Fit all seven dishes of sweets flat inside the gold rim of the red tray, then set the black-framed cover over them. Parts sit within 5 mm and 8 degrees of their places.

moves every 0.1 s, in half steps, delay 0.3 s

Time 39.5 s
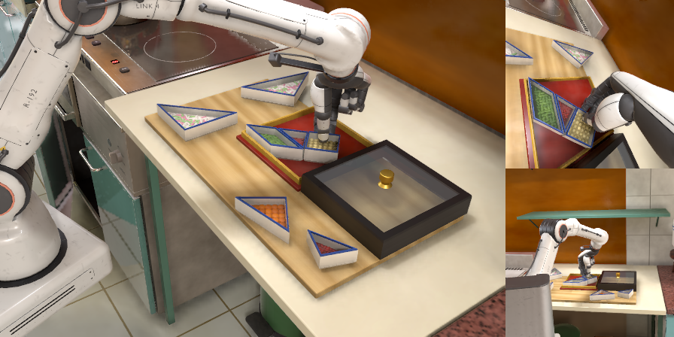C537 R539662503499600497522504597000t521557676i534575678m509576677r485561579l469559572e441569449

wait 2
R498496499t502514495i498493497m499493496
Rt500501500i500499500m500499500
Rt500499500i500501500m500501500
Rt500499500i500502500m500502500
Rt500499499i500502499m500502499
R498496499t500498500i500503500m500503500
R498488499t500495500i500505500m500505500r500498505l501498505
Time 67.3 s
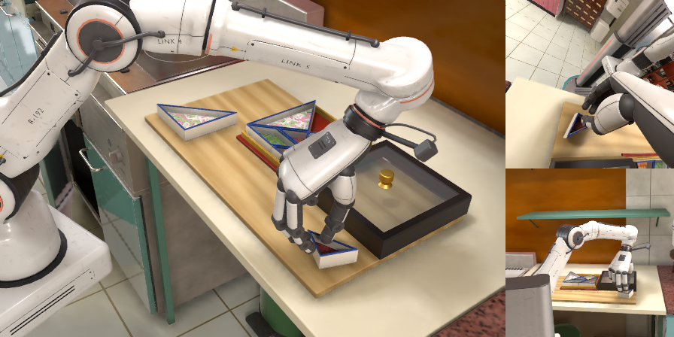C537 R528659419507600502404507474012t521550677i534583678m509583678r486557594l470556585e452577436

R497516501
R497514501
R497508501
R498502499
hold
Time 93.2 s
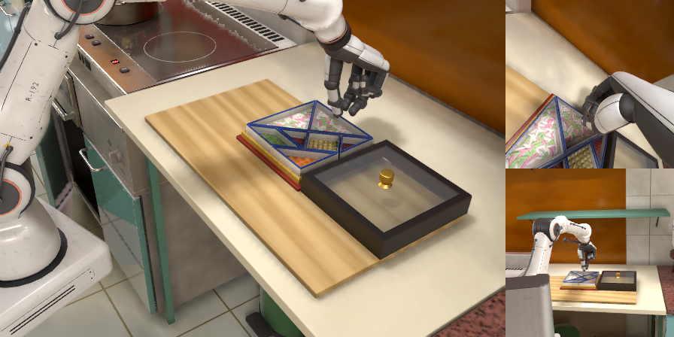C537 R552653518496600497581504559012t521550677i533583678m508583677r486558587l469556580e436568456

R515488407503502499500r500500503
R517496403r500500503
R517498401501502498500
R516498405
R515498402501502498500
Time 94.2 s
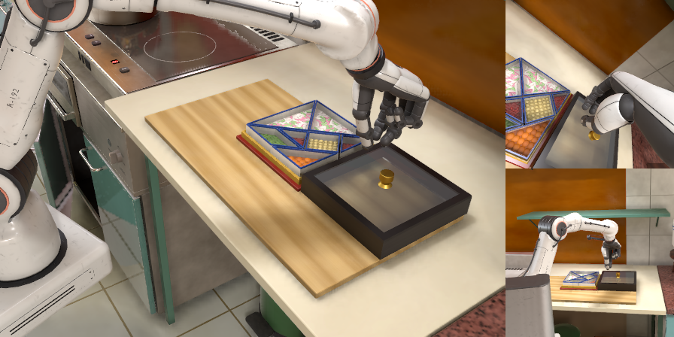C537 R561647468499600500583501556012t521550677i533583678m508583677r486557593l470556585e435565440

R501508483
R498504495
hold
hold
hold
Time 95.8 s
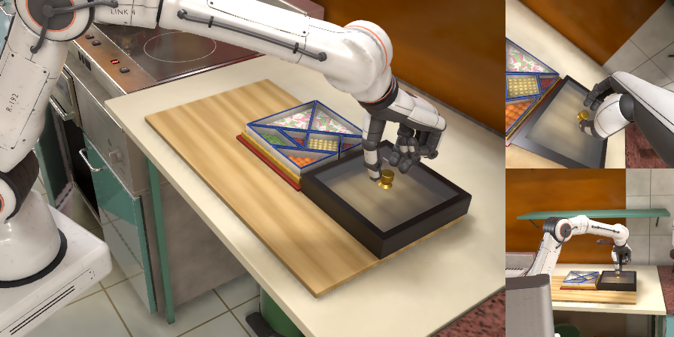C537 R563653459501600500584499555036t521538677i533595678m508595678r486557593l470556585e437566437

R497506501
R497504501
hold
hold
hold
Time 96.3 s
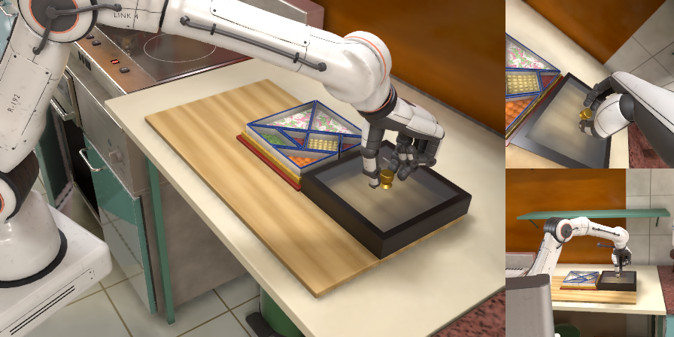C537 R564656459501600500584499555036t521538677i533595678m508595678r486557593l470556585e438567437

Rt500507500i500494500m500495500
hold
Rt500506500i500494500m500495500
Rt500505500i500494500m500495500
Rt500505500i500494500m500495500
Rt500501499i500494499m500495500
Rt500502499i500497499m501500500
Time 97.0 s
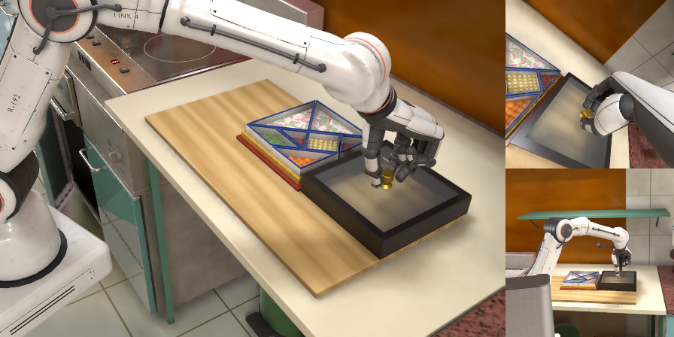C537 R564656459501600500584499555022t521545677i533588678m508589678r486557593l470556585e438567437

Rt501513496i499494498m500496498r500500499l500500498
Rt502525493i498490497m500492496r500500496l500500496
Rt503532489i497486495m499487494l501500496
R498492499t504530490i497485495r500500496l501501496
R498486499m499486494r500500496l501501496
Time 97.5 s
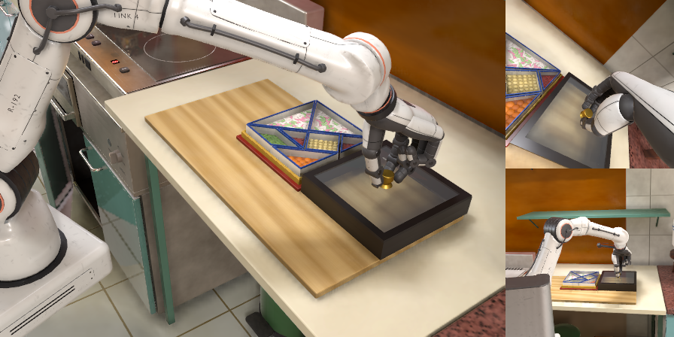C537 R564656459501600500584499555017t521547677i534585678m509586678r486557593l470556584e438567437

R498474499t504528490r500500496
R496462500r500501496l500501497
R496452500r499501496l500501497
R497450503
R491456511r499501497l500501497
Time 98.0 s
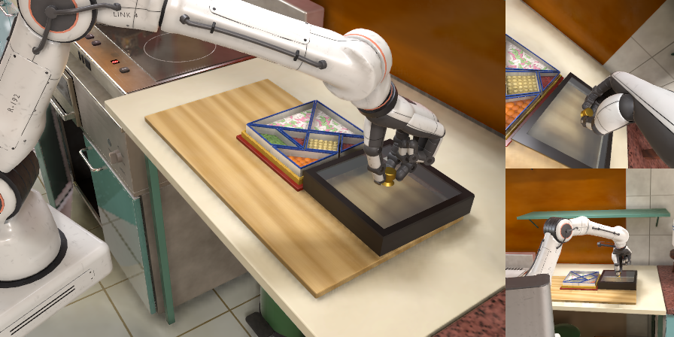C537 R564653459501600500584499555015t521549677i534585678m508586678r486557586l470557577e437566437

R481462525
R469470543
R455484561r500502498l500501499
R447494575
R445496581
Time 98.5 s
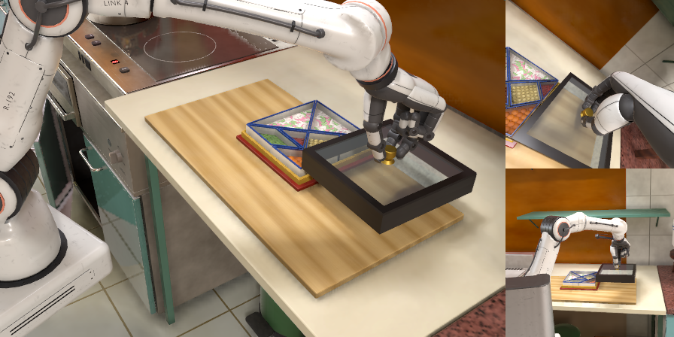C537 R561641463501600500584499555015t521549677i534584678m508586678r486558581l469559573e432564439

R442496582499498502500
R441496584
R441496584
R442498582
R447500575
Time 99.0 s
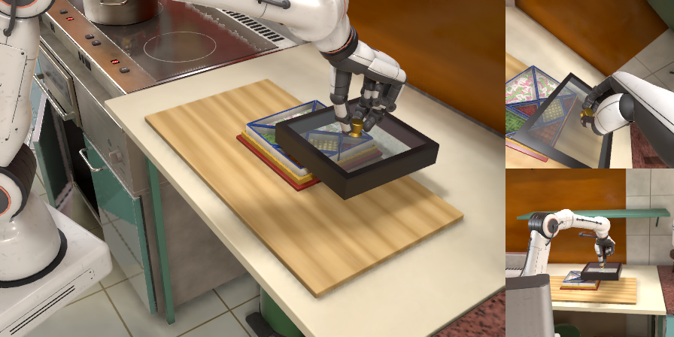C537 R547641484500600500583500555015t521549677i534584678m508586678r486560579l469560572e420559444

R457506562
R469508543
R481508525
R492504510
hold
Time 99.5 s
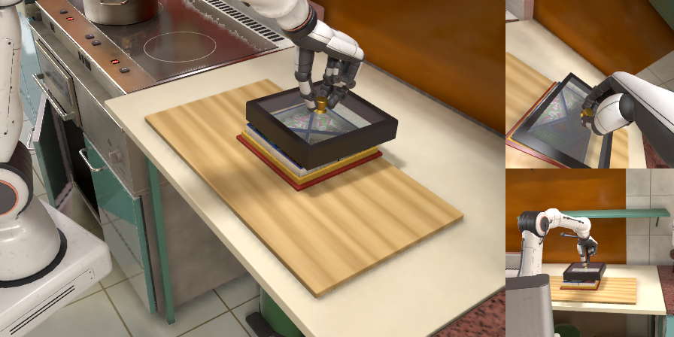C537 R533642505500600499583500555015t521549677i534584678m508586678r486560579l469560572e413557446

hold
hold
hold
hold
R493500495503498499500
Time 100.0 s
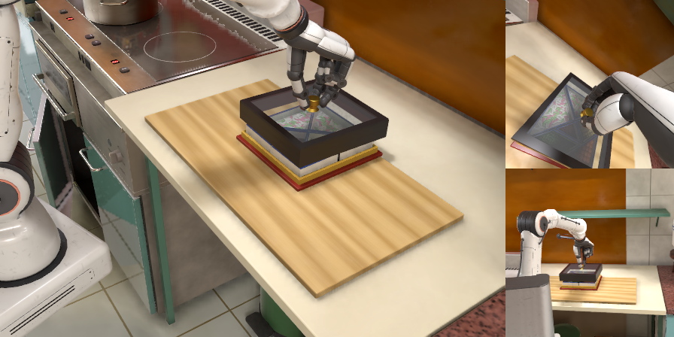C537 R532643506500600500583500555015t521549677i534584678m508586678r486560579l469560572e413557446

R490504492503494497500
R492504492503496497500
R494506498
R497510501
R498514499
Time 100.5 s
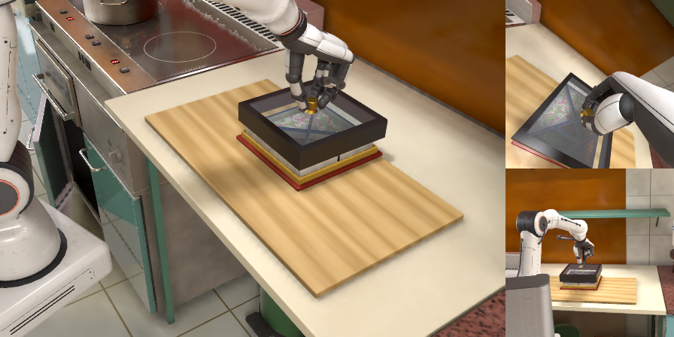C537 R531644505501600502582498557015t521549677i534584678m508586678r486560579l469560572e412557445

R498518499
R498520499
R498516499
R498512499
R498512499
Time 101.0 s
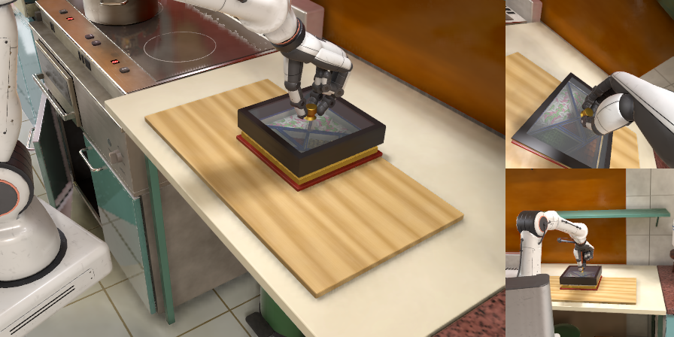C537 R531649505501600502582498557015t521549677i534584678m508586678r486560579l469560572e413557445

R498516499
R498512499
R498506499
hold
hold
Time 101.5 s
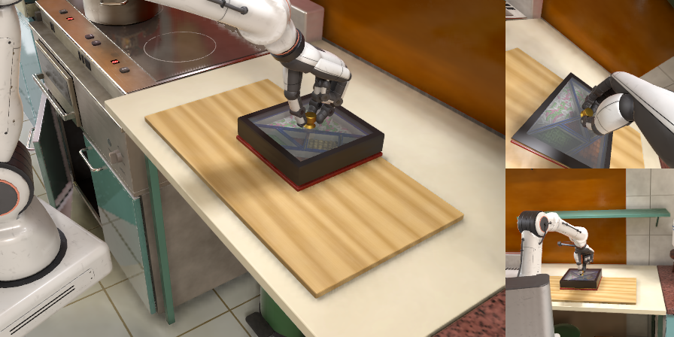C537 R531654506501600502582498557015t521549677i534584678m508586678r486560579l469560572e414558446

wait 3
Rt502514496i499492498m500493497
R498496499t500501500i500499500m500499500
Rt500499500i500501500m500501500
R498496499t500499500i499502500m500501500
R499496497t500499499i499502499m500502499
R499494497t500498499i500503499m500503499
R498488499t500491500i500509500m500509500r500500504l501497503
R498480499t500487500i500514500m500513500r500498505l500498504
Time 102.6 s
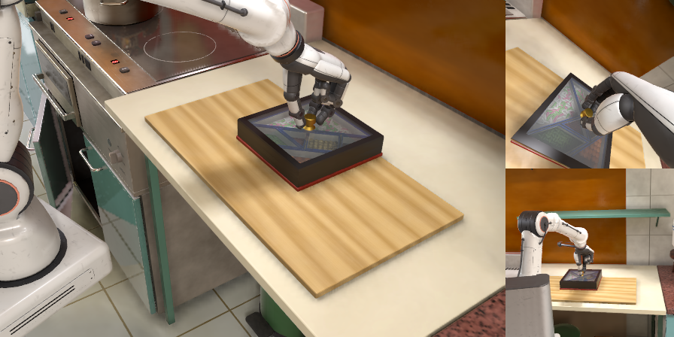C537 R531653506501600502582498557020t521546677i534587679m508588678r486560579l469560572e414558446

R496466498t500484500i500515500m501515500r500498510l501497508
R492454494t500484500i500515500m501516500l501500505
R479444489t500488500i500511500r500499506l501500503
R468438482m500504500r500500503l500500502
R454434474r500500503l500500502
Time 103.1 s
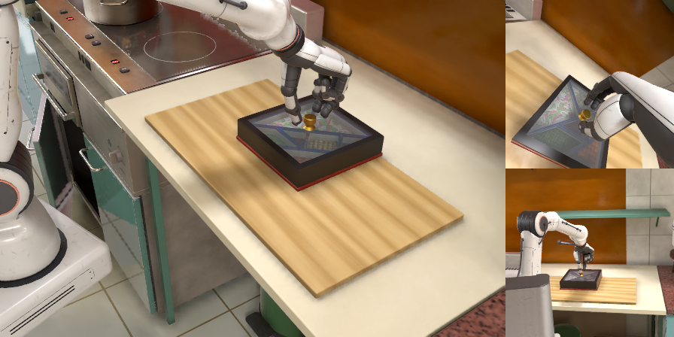C537 R531648505501600502582498557053t521530677i534604678m509605678r486558588l469556579e411557445

R444436468l500500502
R440448466l501500502
R443458470
R455472477l501499501
R470482483l500499501
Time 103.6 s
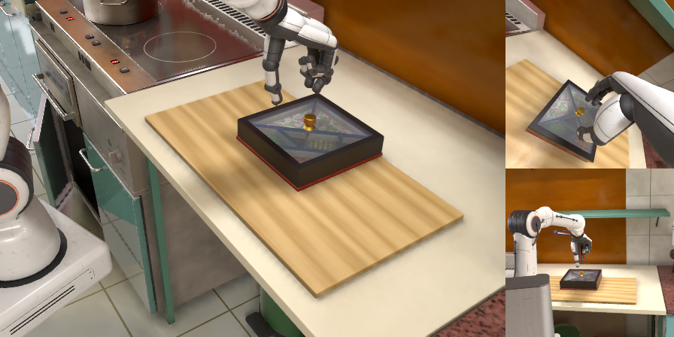C537 R520631499502600503582497557070t521521677i534612678m509612678r486558593l469557583e396555439

R486494492
hold
hold
hold
hold
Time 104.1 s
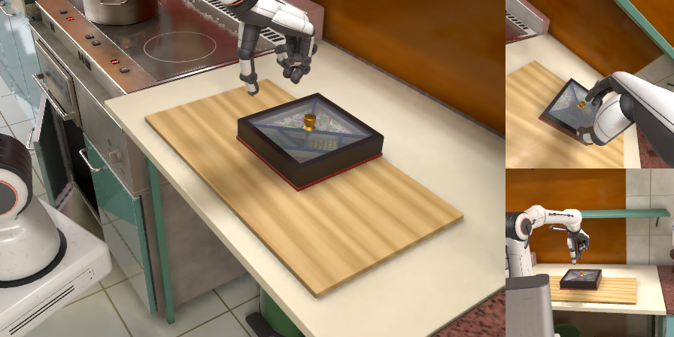C537 R511626495502600502582497557070t521521677i534612678m509612678r486557593l469555584e388555436

hold
hold
hold
hold
hold
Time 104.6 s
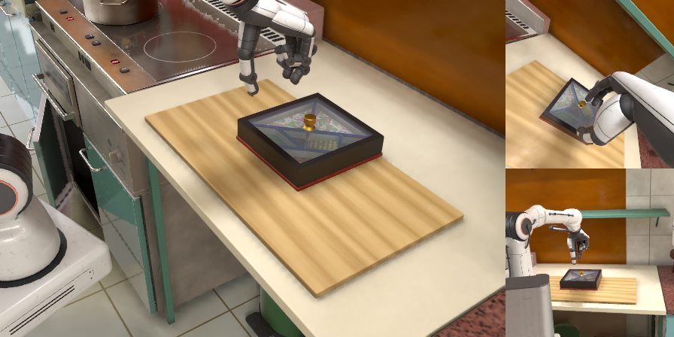C537 R511626495501600502582498557070t521521677i534612678m509612678r486557593l469555584e389555437

hold
hold
hold
hold
hold
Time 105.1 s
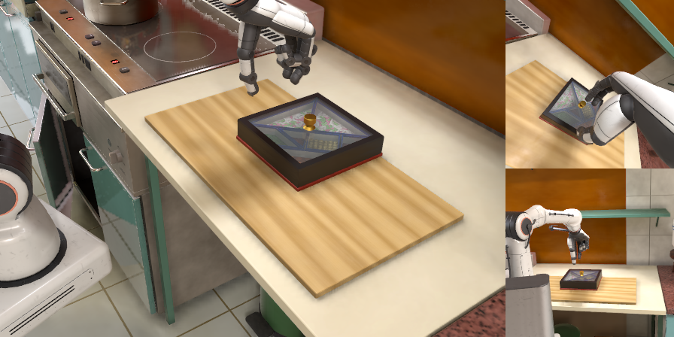C537 R511626495501600502582498557070t521521677i534612678m509612678r486557593l469555584e389555437

done
